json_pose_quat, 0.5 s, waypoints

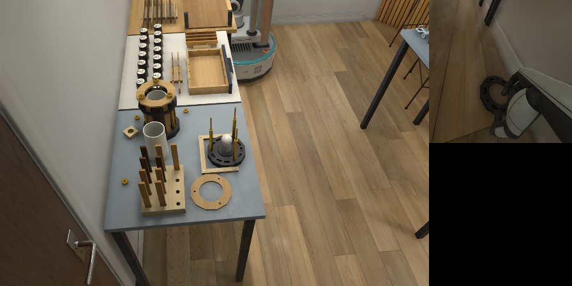R 687 -96 43, 3 2 -100, 61 79 3, 28, tips 23 32 155, 23 100 156, 8 62 105, -14 57 94, -30 55 85. Base. Camera 519 2520 1950, -7 -63 -77, -99 11 0
{"arm": {"position": [0.687, -0.096, 0.043], "rotation": [0.008, 0.322, 0.946, 0.015], "gripper": 0.028, "thumb": [0.023, 0.032, 0.155], "index": [0.023, 0.100, 0.156], "middle": [0.008, 0.062, 0.105], "ring": [-0.014, 0.057, 0.094], "little": [-0.030, 0.055, 0.085]}, "base": [0.000, 0.000, 0.000]}

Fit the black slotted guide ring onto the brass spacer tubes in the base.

{"arm": {"position": [0.694, -0.103, 0.000], "rotation": [0.007, 0.323, 0.946, 0.016], "gripper": 0.029, "thumb": [0.023, 0.031, 0.155], "ring": [-0.014, 0.057, 0.093]}}
